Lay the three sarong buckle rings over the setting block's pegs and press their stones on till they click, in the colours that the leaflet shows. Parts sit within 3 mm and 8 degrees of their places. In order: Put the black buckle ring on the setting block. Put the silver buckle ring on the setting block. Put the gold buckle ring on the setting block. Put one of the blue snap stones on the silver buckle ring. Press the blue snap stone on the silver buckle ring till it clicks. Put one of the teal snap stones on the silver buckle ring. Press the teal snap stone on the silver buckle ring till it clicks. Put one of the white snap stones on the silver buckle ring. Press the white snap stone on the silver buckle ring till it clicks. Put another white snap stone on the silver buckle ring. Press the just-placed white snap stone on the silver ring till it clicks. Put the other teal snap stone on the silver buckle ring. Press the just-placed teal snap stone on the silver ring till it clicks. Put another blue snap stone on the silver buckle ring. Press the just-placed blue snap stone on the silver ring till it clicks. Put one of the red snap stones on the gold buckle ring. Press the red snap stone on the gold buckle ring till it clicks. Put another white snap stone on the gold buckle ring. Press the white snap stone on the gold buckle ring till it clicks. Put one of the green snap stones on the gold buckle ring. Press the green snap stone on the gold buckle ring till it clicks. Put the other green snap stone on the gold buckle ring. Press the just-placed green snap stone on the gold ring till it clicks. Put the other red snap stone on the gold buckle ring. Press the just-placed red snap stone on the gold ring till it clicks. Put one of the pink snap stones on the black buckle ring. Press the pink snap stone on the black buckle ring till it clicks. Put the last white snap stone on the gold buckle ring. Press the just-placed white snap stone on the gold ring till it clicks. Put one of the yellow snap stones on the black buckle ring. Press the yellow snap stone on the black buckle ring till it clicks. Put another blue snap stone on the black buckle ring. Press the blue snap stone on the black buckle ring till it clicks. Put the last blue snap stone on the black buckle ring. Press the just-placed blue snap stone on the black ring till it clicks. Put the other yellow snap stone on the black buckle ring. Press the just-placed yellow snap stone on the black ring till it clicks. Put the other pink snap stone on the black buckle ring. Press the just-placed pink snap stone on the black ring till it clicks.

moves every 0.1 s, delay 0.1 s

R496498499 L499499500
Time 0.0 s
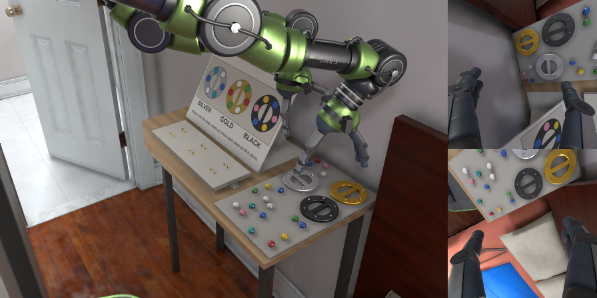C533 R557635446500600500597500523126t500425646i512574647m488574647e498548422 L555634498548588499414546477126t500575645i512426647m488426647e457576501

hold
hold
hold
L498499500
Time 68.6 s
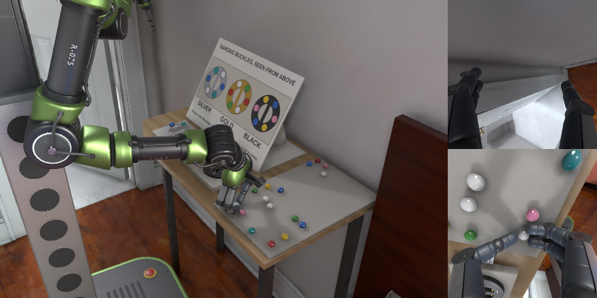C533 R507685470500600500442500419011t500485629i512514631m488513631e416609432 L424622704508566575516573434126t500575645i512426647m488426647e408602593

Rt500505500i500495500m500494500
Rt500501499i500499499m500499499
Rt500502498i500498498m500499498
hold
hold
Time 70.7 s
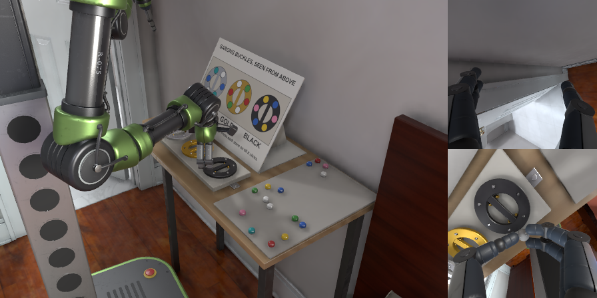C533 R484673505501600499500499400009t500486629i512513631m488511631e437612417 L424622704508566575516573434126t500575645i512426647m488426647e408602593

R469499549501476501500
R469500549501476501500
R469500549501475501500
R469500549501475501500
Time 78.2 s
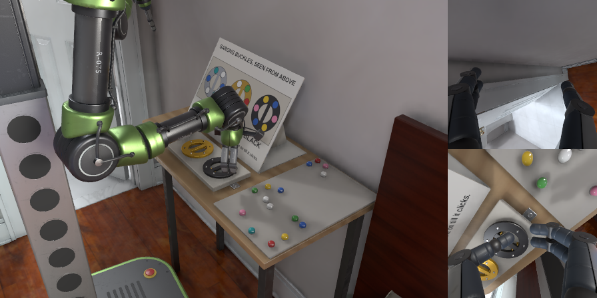C533 R509673491499600501473501404022t500480630i512519631m488519631e431614429 L424622704509566575516573434126t500575645i512426647m488426647e408602593

R544501447499523499500
R543503449499518499500
R540505452499512499500
R534510460
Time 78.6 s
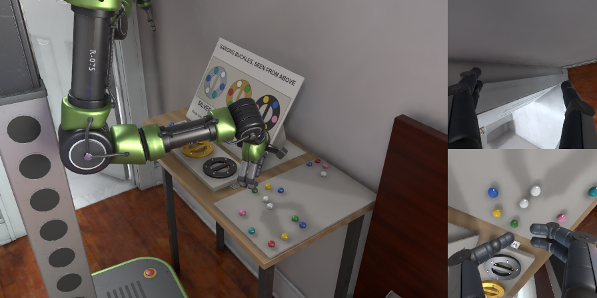C533 R522674477500600501456501410022t500480630i512519631m488519631e431614437 L424622704509566575516573434126t500575645i512426647m488426647e408602593

R526514468499503500500
R517516480
R508514489
R503510495
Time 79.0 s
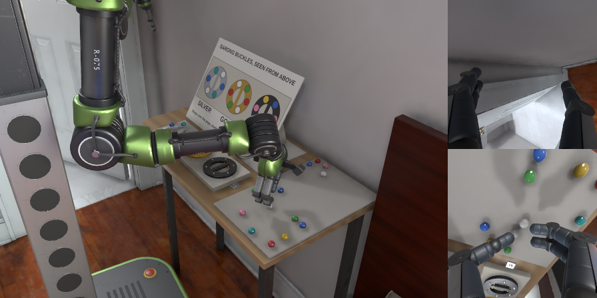C533 R529679469499600500453500412022t500480630i512519631m488519631e436616440 L424622704508566575516573434126t500575645i512426647m488426647e408602593

R500507498
hold
hold
hold
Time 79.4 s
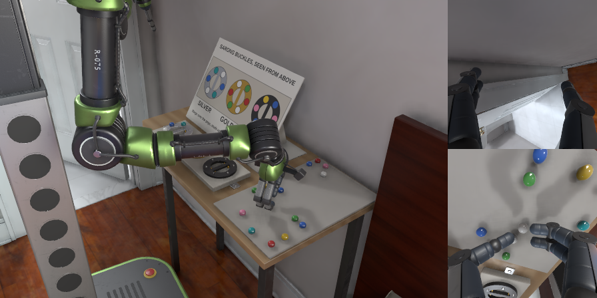C533 R529680469500600500453500411022t500480630i512519631m488519631e436616440 L424622704508566575516573434126t500575645i512426647m488426647e408602593

hold
R500504499
R500509499
R500512500
R500513500t500504500i500496500m500495500
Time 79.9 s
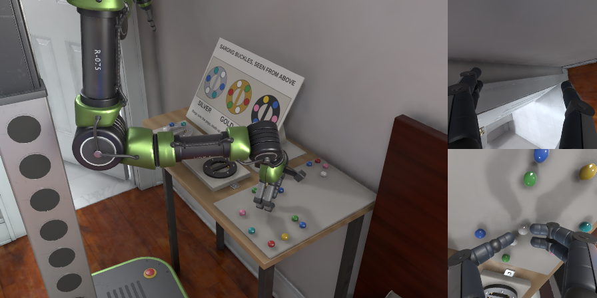C533 R529683469500600500453500411022t500480630i512519631m488519631e436616440 L424622704508566575516573434126t500575645i512426647m488426647e408602593

R500511499t500505500i500495500
R500508499t500505500i500495500m500494500
Rt500505500i500495500m500494500
R500502499t500505500i500495500m500494500
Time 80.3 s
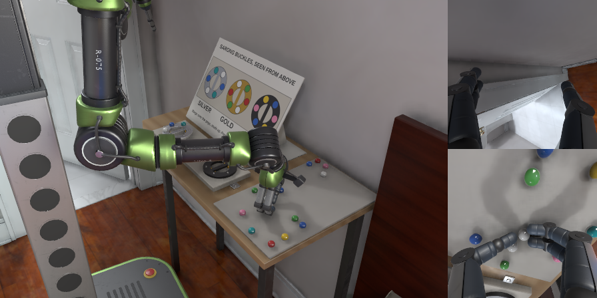C533 R529685469500600500453500412012t500485629i512514631m488513631e437616440 L424622704508566575516573434126t500575645i512426647m488426647e408602593

Rt500505500i500495500m500494499
Rt500501499i500499499m500499499
R499502498t500502498i500498498m500499498
hold
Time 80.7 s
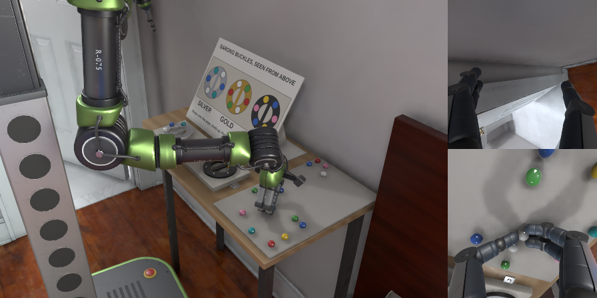C533 R529686469500600500453500411009t500486629i512513631m488511631e437616440 L424622704508566575516573434126t500575645i512426647m488426647e408602593

Rt500502499
hold
R499497498
R499491498
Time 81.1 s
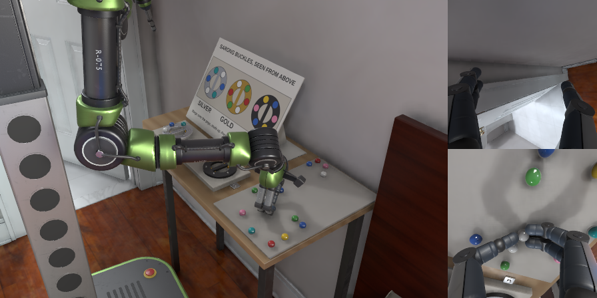C533 R529686469500600500453500411009t500486629i512513631m488511630e437616440 L424622704508566575516573434126t500575645i512426647m488426647e408602593

R497481502500498500500
R493472510500494500500
R486470521500488500500
R478474532500482500500
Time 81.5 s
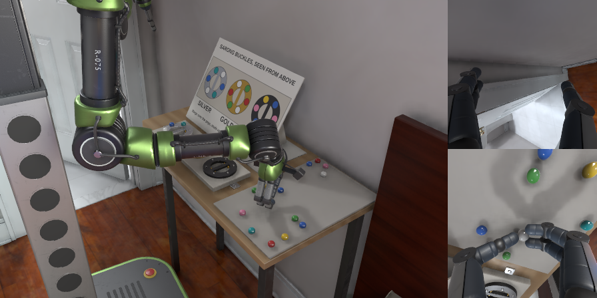C533 R527678472500600500458500409009t500486629i512513631m488511630e435616439 L424622704508566575516573434126t500575645i512426647m488426647e408602593

R474481540501478500500
R471489544501476500500
R471494545501476500500
R470498545501476501500
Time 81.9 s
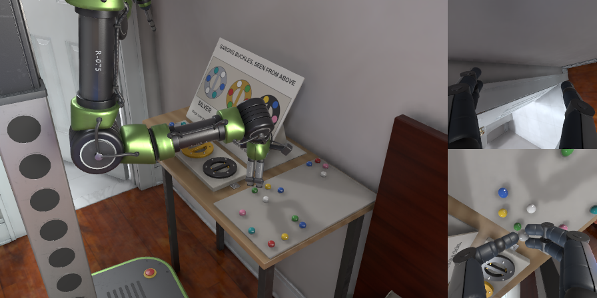C533 R518673485501600499483500401009t500486629i512513631m488511630e435615436 L424622704508566575516573434126t500575645i512426647m488426647e408602593

R470499545501476501500
R470500545501475501500
R471499545501475500500
R471499546501475500500
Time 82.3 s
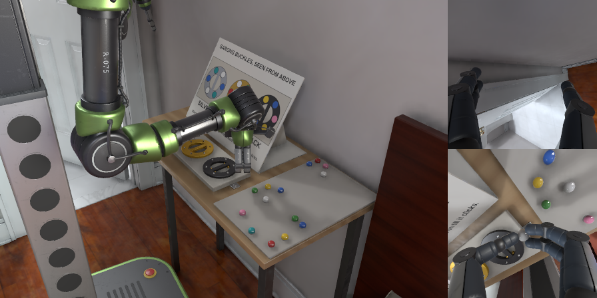C533 R509673500500600499511499401009t500486629i512513631m488511630e440616433 L424622704508566575516573434126t500575645i512426647m488426647e408602593

R471500546501475500500
R470500546501475501500
R470500545501475501500
R470500545501475501500
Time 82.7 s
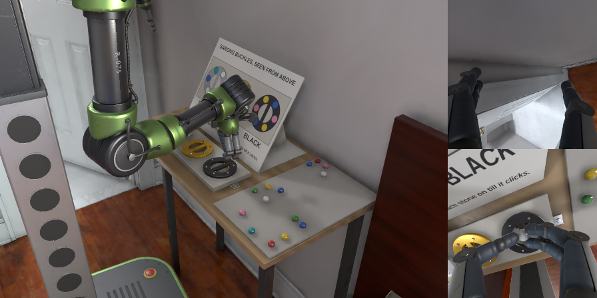C533 R499673516501600500538499407009t500486629i512513631m488511630e447617436 L424622704508566575516573434126t500575645i512426647m488426647e408602593

R471499546501475501500
R471499546500476501500
R471499546500476501500m500499500
R470500545500476500500
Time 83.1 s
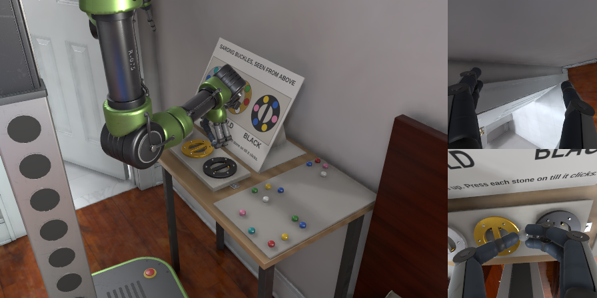C533 R490673531500600499562499421009t500486629i512513631m488511630e454617444 L424622704508566575516573434126t500575645i512426647m488426647e408602593

R470500545501475500500
R470499545501475501500
R471499545501478501500
R471499544501482501500
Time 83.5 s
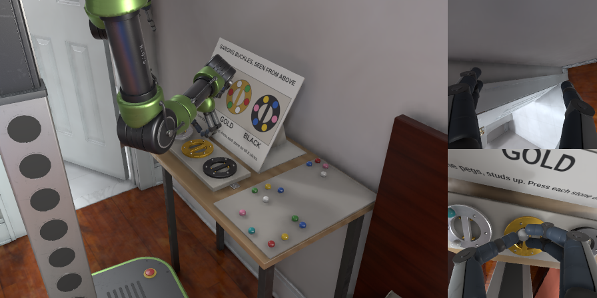C533 R480673546500600500581500442009t500486629i512513631m488511631e459616457 L424622704508566575516573434126t500575645i512426647m488426647e408602593

R473500541501488500500
R476500536
R482502527
R489504515
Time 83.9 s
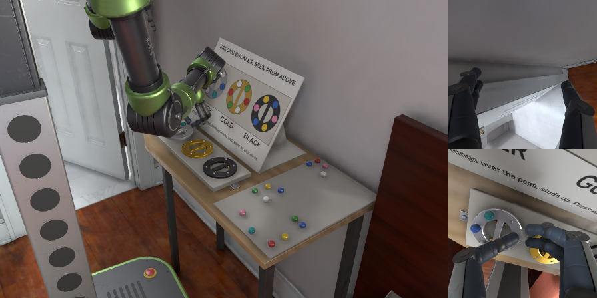C533 R472674559501600500587499451009t500486629i512513631m488511631e461614467 L424622704508566575516573434126t500575645i512426647m488426647e408602593

R495505506
R498505501
R499504500
hold
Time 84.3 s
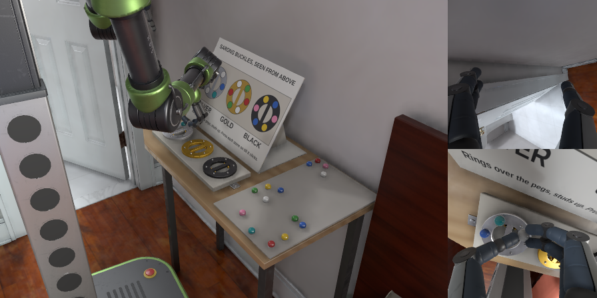C533 R470676561500600500587500450009t500486629i512513631m488511631e461613469 L424622704508566575516573434126t500575645i512426647m488426647e408602593

hold
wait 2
R499504499
R498508500
R497511500
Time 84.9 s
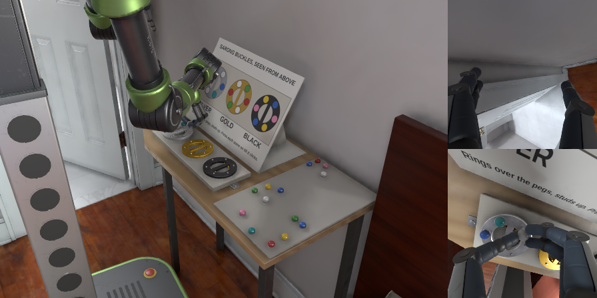C533 R470677561500600500587500450009t500486629i512513631m488511631e461613469 L424622704508566575516573434126t500575645i512426647m488426647e408602593

R498511500
R499509499
R500506499
R500503499
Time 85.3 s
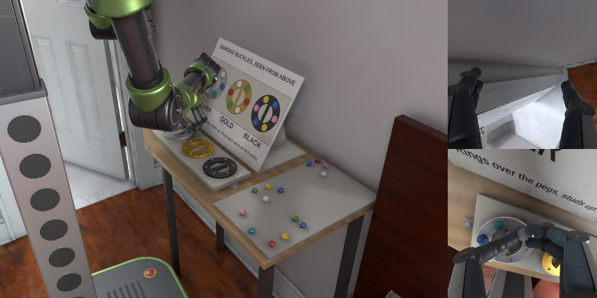C533 R470680561500600500587500450009t500486629i512513631m488511631e461613470 L424622704508566575516573434126t500575645i512426647m488426647e408602593

R501502499m500499500
Rt500501500i500499500m500499500
Rt500499500i500501500m500501500
Rt500498500i500503500m500503500
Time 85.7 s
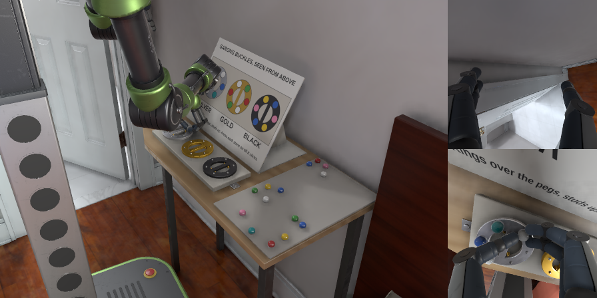C533 R470681561500600500587500450009t500486629i512513631m488511631e461613470 L424622704508566575516573434126t500575645i512426647m488426647e408602593

Rt500497500
Rm500503500
R499498499
R500493498i500501500
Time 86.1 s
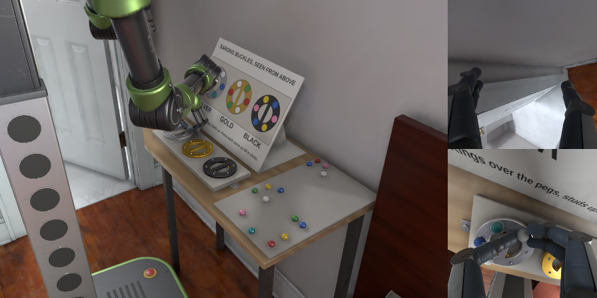C533 R470681561500600500587500450014t500484629i512515631m488514631e461613470 L424622704508566575516573434126t500575645i512426647m488426647e408602593

R501487497m500502500
R506485495
R510487493
R510494493
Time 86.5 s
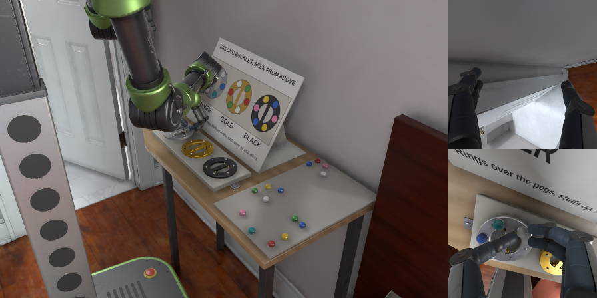C533 R471678561500600501587500450016t500483629i512516631m488516631e461613469 L424622704508566575516573434126t500575645i512426647m488426647e408602593

R507499494
R503505497
R500509498
R500512499
